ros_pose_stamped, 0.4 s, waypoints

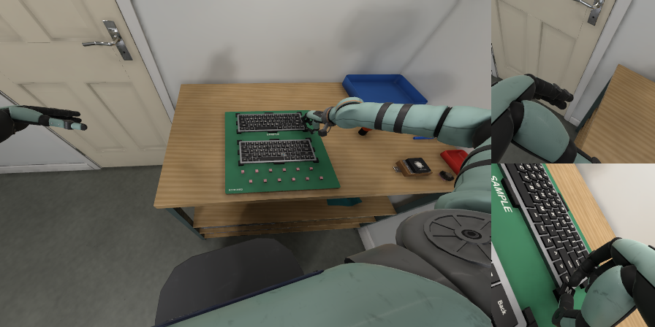R 539 -407 853, 9 -4 -99, 97 23 8, 5, tips 14 26 90, 16 49 91, 5 37 54. L 465 240 1102, 27 -78 -57, -79 -52 33, 81, tips 13 10 103, 18 -89 104, 3 -89 105. Camera 127 -19 1359, 51 -16 -84, -26 -97 3
right_pose: {position: {x: 0.5386, y: -0.4072, z: 0.8533}, orientation: {x: 0.621, y: 0.782, z: 0.013, w: 0.050}}
right_gripper: {position: 0.0048}
right_thumb: {thumb_x: 0.0145, thumb_y: 0.0256, thumb_z: 0.0905}
right_index: {index_x: 0.0155, index_y: 0.0494, index_z: 0.0915}
right_middle: {middle_x: 0.0055, middle_y: 0.0365, middle_z: 0.0544}
left_pose: {position: {x: 0.4650, y: 0.2405, z: 1.1023}, orientation: {x: 0.811, y: -0.355, z: 0.317, w: 0.340}}
left_gripper: {position: 0.0806}
left_thumb: {thumb_x: 0.0127, thumb_y: 0.0103, thumb_z: 0.1033}
left_index: {index_x: 0.0178, index_y: -0.0890, index_z: 0.1043}
left_middle: {middle_x: 0.0034, middle_y: -0.0895, middle_z: 0.1053}

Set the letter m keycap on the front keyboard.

right_pose: {position: {x: 0.4783, y: -0.3155, z: 0.8533}, orientation: {x: 0.735, y: 0.677, z: 0.026, w: 0.039}}
right_gripper: {position: 0.0000}
right_thumb: {thumb_x: 0.0147, thumb_y: 0.0284, thumb_z: 0.0892}
right_index: {index_x: 0.0161, index_y: 0.0457, index_z: 0.0895}
right_middle: {middle_x: 0.0054, middle_y: 0.0365, middle_z: 0.0550}
left_pose: {position: {x: 0.4651, y: 0.2402, z: 1.1022}, orientation: {x: 0.811, y: -0.355, z: 0.317, w: 0.340}}
